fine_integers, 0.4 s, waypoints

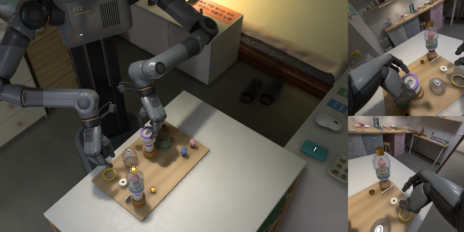R 566 -154 141, 23 35 -91, 75 -66 -6, 13, tips 17 26 123, 25 67 125, 6 44 75, -13 40 67. L 522 18 158, 5 -25 -97, -96 -29 3, 33, tips 18 -11 124, 26 -76 125, 6 -44 70, -13 -41 62. Camera 1371 -289 1279, -59 28 -76, 45 89 -1
56637,-15395,14119,-26161,-11592,-5275,1312,1694,2597,12317,2535,6735,12528,560,4382,7510,-1311,4028,6651,52171,1825,15754,23734,-17617,2798,3253,1756,-1072,12389,2613,-7556,12515,560,-4393,6973,-1330,-4125,6163

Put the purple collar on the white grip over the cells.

56655,-15402,14101,-26159,-11588,-5274,1285,1701,2578,12320,2528,6728,12529,560,4379,7464,-1327,4015,6600,52387,1811,15143,23775,-17633,2619,1737,1828,-1492,12381,2617,-7199,12424,560,-4393,7051,-1320,-4128,6154
